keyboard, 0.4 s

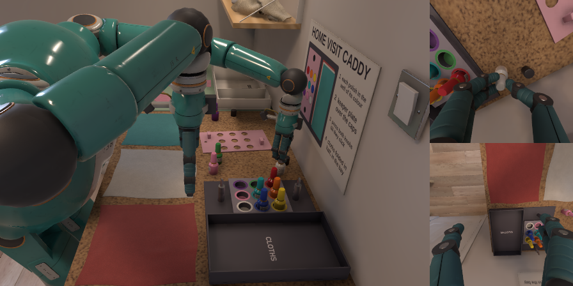R -37 360 522, 0 100 0, -7 0 100, 126, tips 0 -75 146, 12 74 147, -12 74 147. L 221 561 864, 1 100 0, 52 -1 85, 8, tips 0 14 145, 12 -11 147, -12 -11 147. Base. Camera 1411, 1 52 85, 100 -3 0

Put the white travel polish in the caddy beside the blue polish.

L> r39 x8
